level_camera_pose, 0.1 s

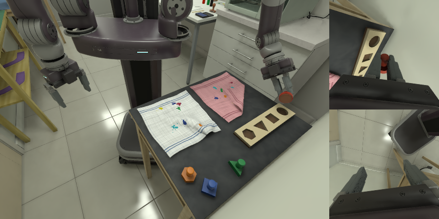R -322 384 412, 0 100 -1, 55 1 84, 94. L 471 385 439, 30 61 -73, 56 -74 -37, 20. Base. Camera 1256, 1 74 67, 100 -2 0
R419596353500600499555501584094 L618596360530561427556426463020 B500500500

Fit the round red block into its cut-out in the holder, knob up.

L620596358529556423528418451000
